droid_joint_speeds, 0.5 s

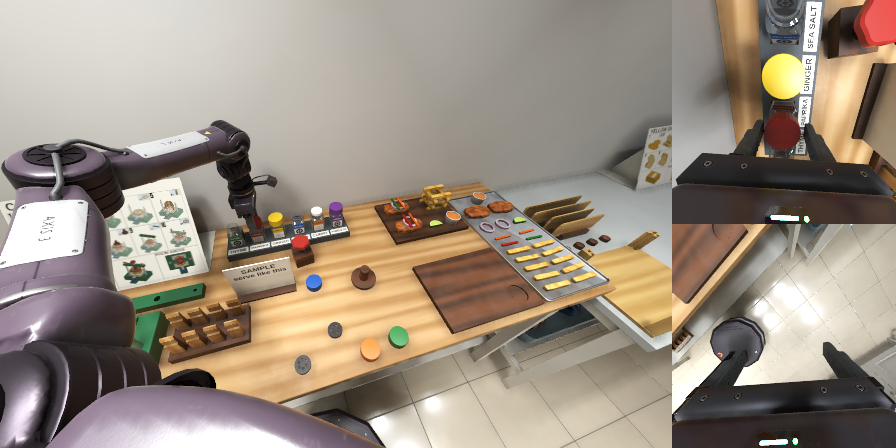R joints 6 130 -15 105 -72 37 103, 362 -506 269, 0 0 -100, 0 -100 0, 110. L joints 104 57 -117 68 -79 13 43, 534 463 107, 0 0 -100, -85 -53 0, 57. Torso joints 766. Base. Head 20 44. Camera 132 28 620, 67 25 -70, 34 -94 0

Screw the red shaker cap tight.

[0.00, 0.00, 0.00, 0.00, 0.00, 0.00, 0.00, 0.00, 0.00, -0.01, -0.01, -0.01, 0.00, 0.01, 1.67, 0.48, 0.002, 0.000, 0.000, 0.000, 0.00, 0.00]
